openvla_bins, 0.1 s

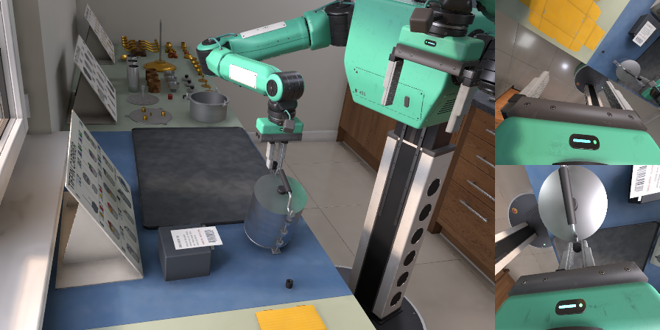R 71 -5 1173, -10 88 46, -95 5 -30, 16. L 271 -86 706, -11 88 46, -59 -43 68, 110. Base. Camera 1504, 10 -88 -46

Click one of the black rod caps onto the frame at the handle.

127 128 131 128 128 128 1 128 128 128 128 128 128 255 128 128 128
